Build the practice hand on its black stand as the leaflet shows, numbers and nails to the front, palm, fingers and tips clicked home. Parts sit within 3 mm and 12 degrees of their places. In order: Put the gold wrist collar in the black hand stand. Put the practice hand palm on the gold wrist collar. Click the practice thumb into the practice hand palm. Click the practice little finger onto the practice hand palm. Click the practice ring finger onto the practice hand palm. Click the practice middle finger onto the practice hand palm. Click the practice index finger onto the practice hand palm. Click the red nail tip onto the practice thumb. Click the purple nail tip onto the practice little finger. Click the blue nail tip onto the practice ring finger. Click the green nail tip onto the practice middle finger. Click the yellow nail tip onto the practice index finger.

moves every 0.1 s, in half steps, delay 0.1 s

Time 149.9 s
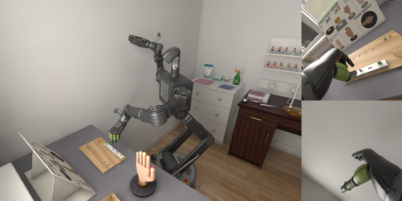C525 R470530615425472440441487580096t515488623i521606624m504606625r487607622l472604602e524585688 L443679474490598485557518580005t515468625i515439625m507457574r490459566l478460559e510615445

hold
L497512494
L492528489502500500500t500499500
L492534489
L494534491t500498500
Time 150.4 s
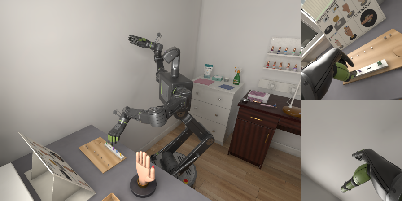C525 R470530616425472440441487580096t515488623i521606624m504606625r487607622l472604602e524585688 L441683473490598486557517580005t515468625i515439625m507457574r490459566l478460559e510616445

L497530496i500501500
L500524500500500500500
L500512500
L500502500
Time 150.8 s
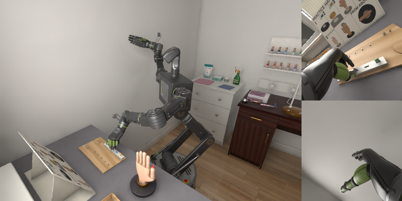C525 R470530615425472440441487580096t515488623i521606624m504606625r487607622l472604602e524585688 L441690472491599486557517580003t515466625i516440625m507457574r490459566l478460559e509620446

hold
Lt500494500i501504500
hold
Lt500494500i500505500
Lt500495499i500505500
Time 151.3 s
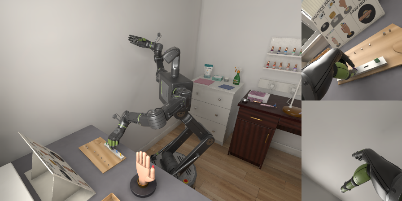C525 R470530615425472440441487580096t515488623i521606624m504606625r487607622l472604602e524585688 L441690472490599486557517580000t515461625i516444625m507457574r490459566l478460559e509620446

Lt500498499i500505500
Lt500497499i500503500
Lt501493498i501505498m500500499r500500499
Lt501488496i501508496m500500497r500500497l501500497
